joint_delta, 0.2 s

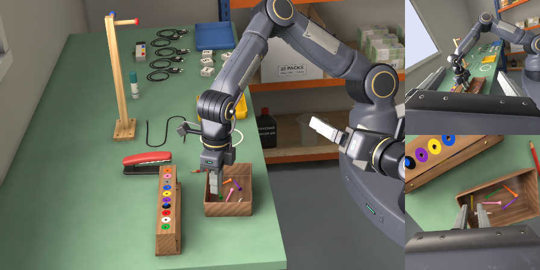R joints -5 50 24 81 136 -66 77, 537 -60 925, 4 -3 -100, -53 -85 0, 19. L joints 12 -3 -21 115 60 96 32, 341 203 1196, 23 -97 -7, -89 -18 -41, 110. Torso joints 511. Camera 790 1141 1789, -16 -85 -50, -97 22 -7

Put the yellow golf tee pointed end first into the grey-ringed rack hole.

R522533504471509499462500
